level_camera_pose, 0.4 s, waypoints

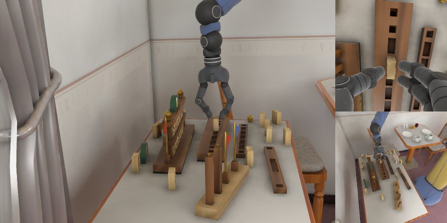R 156 449 1426, 5 100 -1, 98 -5 -19, 24, tips 0 -24 176, 15 23 178, -15 23 178. Base. Camera 541, -1 29 96, 100 5 0
R539612606505600499598495481024t500500500i500500500m500500500 B500500500

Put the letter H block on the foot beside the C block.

R529592620504600499597496478025t500499500
